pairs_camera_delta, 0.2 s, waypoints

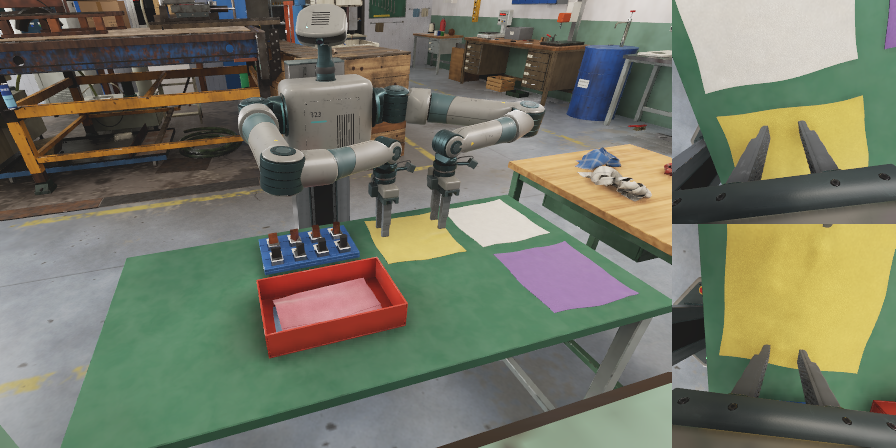R 147 14 1182, 2 86 51, 21 49 -84, 44. L 332 -12 1215, 3 86 51, 21 49 -84, 46. Base. Camera 653, -3 -86 -51

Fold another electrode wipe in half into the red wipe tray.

R: position x=+1 y=+13 z=+8 rotation rx=+0.0 ry=+0.1 rz=-0.1 | L: position x=+1 y=+12 z=+8 rotation rx=-0.1 ry=+0.0 rz=+0.0 | base forward=+0 left=+0 turn_left=+0.0
